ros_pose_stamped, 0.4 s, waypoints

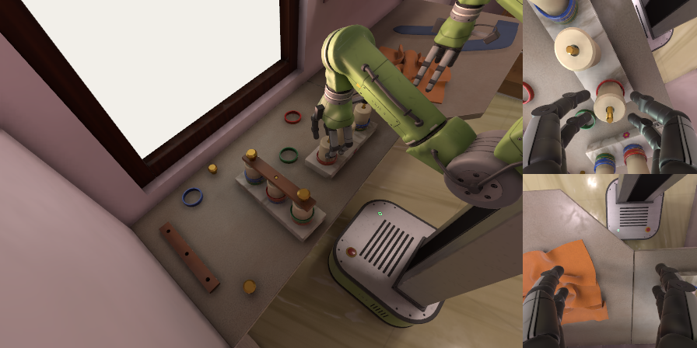R 232 -202 138, 0 0 -100, 0 100 0, 126, tips 18 -74 147, 18 74 147, -18 74 147, -18 -74 147. L 328 178 94, 1 0 -100, -87 49 -1, 56, tips 19 36 146, 18 -36 146, -18 -35 146, -18 36 146. Base. Camera 111 602 603, 45 -37 -81, -72 -69 -9
right_pose: {position: {x: 0.2322, y: -0.2021, z: 0.1380}, orientation: {x: 0.000, y: -1.000, z: 0.000, w: 0.001}}
right_gripper: {position: 0.1261}
right_thumb: {thumb_x: 0.0184, thumb_y: -0.0738, thumb_z: 0.1467}
right_index: {index_x: 0.0184, index_y: 0.0737, index_z: 0.1467}
right_middle: {middle_x: -0.0184, middle_y: 0.0737, middle_z: 0.1467}
right_ring: {ring_x: -0.0184, ring_y: -0.0737, ring_z: 0.1467}
left_pose: {position: {x: 0.3278, y: 0.1775, z: 0.0936}, orientation: {x: -0.505, y: 0.863, z: -0.003, w: 0.004}}
left_gripper: {position: 0.0558}
left_thumb: {thumb_x: 0.0188, thumb_y: 0.0360, thumb_z: 0.1461}
left_index: {index_x: 0.0184, index_y: -0.0358, index_z: 0.1463}
left_middle: {middle_x: -0.0184, middle_y: -0.0354, middle_z: 0.1461}
left_ring: {ring_x: -0.0184, ring_y: 0.0358, ring_z: 0.1461}
base: {forward: 0.0000, left: 0.0000, turn_left: 0.000}

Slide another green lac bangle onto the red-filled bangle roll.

right_pose: {position: {x: 0.2318, y: -0.2023, z: 0.1382}, orientation: {x: 0.000, y: -1.000, z: 0.000, w: 0.000}}
left_pose: {position: {x: 0.3573, y: 0.1915, z: 0.1436}, orientation: {x: -0.470, y: 0.883, z: 0.000, w: 0.003}}
left_gripper: {position: 0.0565}
left_thumb: {thumb_x: 0.0188, thumb_y: 0.0358, thumb_z: 0.1462}
left_index: {index_x: 0.0184, index_y: -0.0357, index_z: 0.1462}
left_middle: {middle_x: -0.0184, middle_y: -0.0357, middle_z: 0.1461}
left_ring: {ring_x: -0.0184, ring_y: 0.0361, ring_z: 0.1461}
